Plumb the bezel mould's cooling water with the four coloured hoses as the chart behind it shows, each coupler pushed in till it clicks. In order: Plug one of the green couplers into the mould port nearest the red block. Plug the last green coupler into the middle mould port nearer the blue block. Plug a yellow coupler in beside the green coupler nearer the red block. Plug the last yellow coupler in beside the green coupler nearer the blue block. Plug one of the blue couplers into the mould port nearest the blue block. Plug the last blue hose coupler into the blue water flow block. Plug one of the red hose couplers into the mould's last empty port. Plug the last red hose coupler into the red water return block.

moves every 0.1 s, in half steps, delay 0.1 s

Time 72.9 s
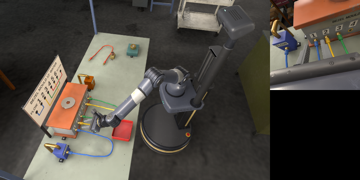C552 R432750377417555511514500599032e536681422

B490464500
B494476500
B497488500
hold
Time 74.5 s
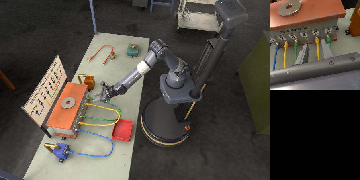C552 R440749424420560499496495600036e545658459

R513500607497470495500
R509502606497472495500
R505504607498472496503
R501508609500472494500
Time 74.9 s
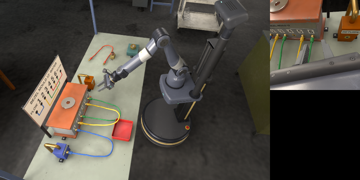C552 R442749446424562480473498596036e546653476

R496510605501474493500
R492512607504474493500
R488514606504472493500
R486514607505470491500
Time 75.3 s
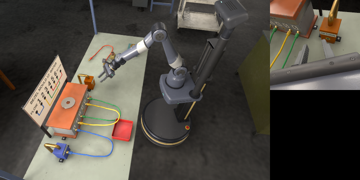C552 R440752472435567465452499588039e542656490

R489516604505470491504
R492520607508468491500
R495522604509468489500
R496524608512468486500
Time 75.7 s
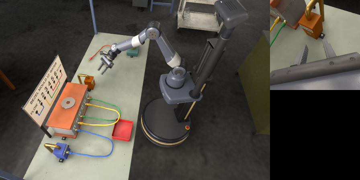C552 R438756492447573456435499576043e535664504

R499526605512468486500
R505528607512468486500
R506530606512470484500
R506530606512474486500
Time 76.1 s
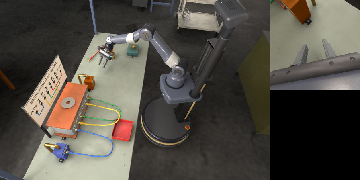C552 R438762516466581452419501558043e527678517

R506532606512480489500
R504528602511490494500
R502526592508498497500
R502520574506502500500
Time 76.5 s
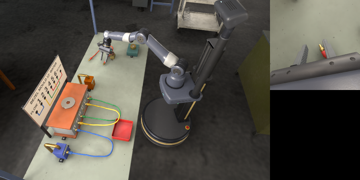C552 R438769538478587455412503548043e523695528

R502514549503504503500
R500504524
R500500506502502501500
hold
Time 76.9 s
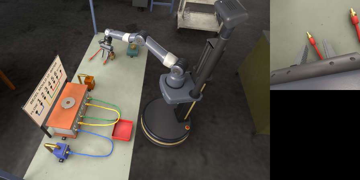C552 R438771547477587457413501550043e523699531

hold
hold
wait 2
R501498496
hold
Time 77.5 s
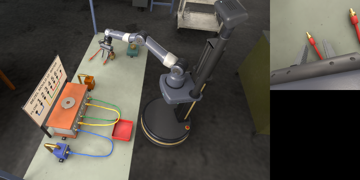C552 R438772547477588458413501550043e523698530

hold
hold
R502508486500492500482
R504522474499486502500
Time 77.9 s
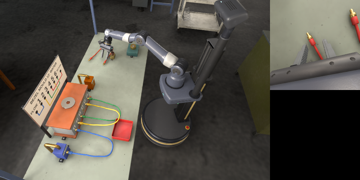C552 R438772547477588458413501549043e522699530

R504530471500484503500
R503530479502486501500
R500530484
R499526489
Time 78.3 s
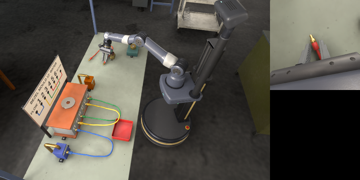C552 R438779541481588456408500539025e520702529

R501514493
hold
hold
R503500500500500500475
hold
